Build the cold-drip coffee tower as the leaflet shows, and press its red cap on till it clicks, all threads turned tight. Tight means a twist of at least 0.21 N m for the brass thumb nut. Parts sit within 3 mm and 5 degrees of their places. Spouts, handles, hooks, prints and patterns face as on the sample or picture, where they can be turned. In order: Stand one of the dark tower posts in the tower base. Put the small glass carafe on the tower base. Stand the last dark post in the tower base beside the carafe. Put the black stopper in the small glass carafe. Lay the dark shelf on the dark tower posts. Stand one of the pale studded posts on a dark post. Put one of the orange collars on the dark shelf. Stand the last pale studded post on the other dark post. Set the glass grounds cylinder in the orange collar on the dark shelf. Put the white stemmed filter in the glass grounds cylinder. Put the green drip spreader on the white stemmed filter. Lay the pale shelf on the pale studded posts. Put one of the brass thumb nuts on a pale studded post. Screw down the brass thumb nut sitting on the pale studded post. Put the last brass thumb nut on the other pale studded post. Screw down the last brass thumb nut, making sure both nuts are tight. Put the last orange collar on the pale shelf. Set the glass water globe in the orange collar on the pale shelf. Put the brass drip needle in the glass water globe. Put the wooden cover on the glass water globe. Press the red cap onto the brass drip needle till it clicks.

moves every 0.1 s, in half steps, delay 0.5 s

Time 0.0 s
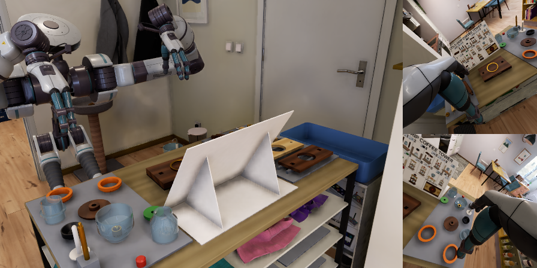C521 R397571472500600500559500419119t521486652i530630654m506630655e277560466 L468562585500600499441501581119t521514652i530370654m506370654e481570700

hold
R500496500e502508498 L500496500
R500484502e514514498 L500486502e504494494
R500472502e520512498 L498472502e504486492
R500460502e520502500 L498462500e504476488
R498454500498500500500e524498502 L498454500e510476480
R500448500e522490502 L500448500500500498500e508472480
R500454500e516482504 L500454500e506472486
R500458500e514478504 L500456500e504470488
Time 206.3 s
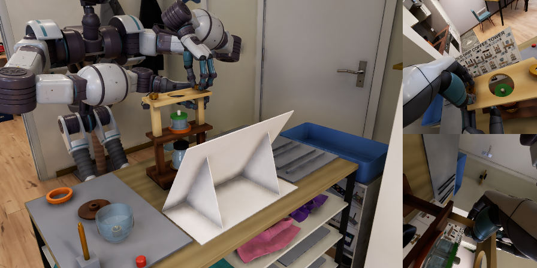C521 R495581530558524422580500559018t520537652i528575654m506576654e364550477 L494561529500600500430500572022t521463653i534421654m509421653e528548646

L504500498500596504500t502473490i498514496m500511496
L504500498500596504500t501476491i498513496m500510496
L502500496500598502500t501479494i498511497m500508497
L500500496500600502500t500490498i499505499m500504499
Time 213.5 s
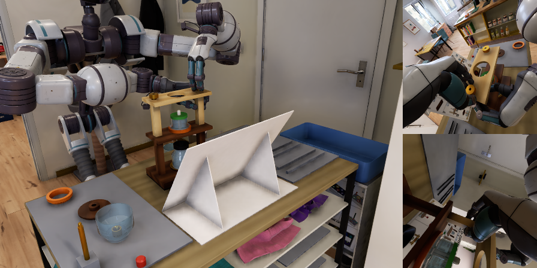C521 R495581531558524422580500559018t522537653i532575654m505575654e364550477 L495561529500600501502499600031t522468652i534415654m508417654e529551655

Rt506534487i497475489 L500500498502528498500t502478493i498510497m499509496
L504502502502580498500t503469489i498514495m499514494
L504500504500598500500i498514495m499514494e504512566
L502500500500600502500t503470489i498515495m499514494
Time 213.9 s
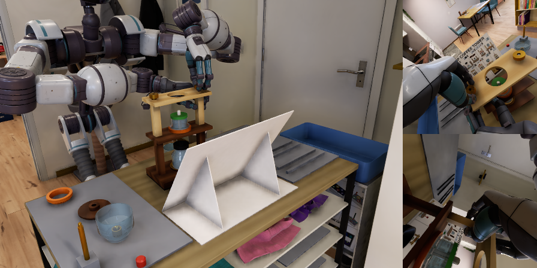C521 R495581531558524422580500559018t522537653i532575654m505575654e364551477 L495561529499600499437500577025t521465654i534419655m509421655e528548645

L502500498500598502500t502471489
L502500496498596502500t502473490i498514496m500512495
L502500498498596502500t501475491i499513496
L502500498500596502500t501477493i499512497m500510496
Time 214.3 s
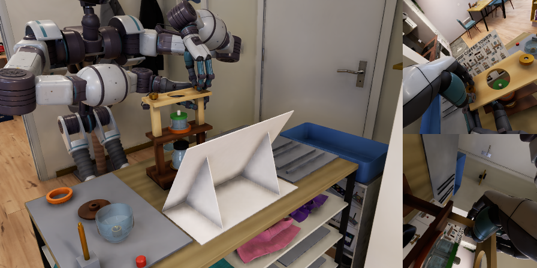C521 R495581530558524422580500559018t521537652i529575654m505575654e364550477 L495561529501600501455500589020t522462652i533421654m508423654e529550652

L500500498502598502500t501479493e494510438
L500500496502600502500t500488497i499506498m500505498
L500500496502602502500t499499500i499501500m500501500
L498498498502566502500t498500500i499500500m500499500
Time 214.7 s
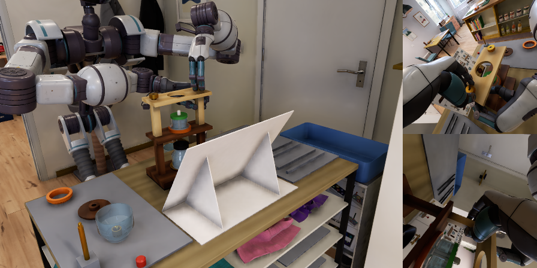C521 R495581530558524422580500559018t521537652i528575654m505575654e364550477 L495561529501600500523500597019t522462652i533420654m508423654e528553654

L498498500502490500500t497501500
L498498504502428500500i500500499m500498500e512490564
L500498506500404500500t500500499i500499499m500498500
L500500504498402500500t500503499i500495499m500496499
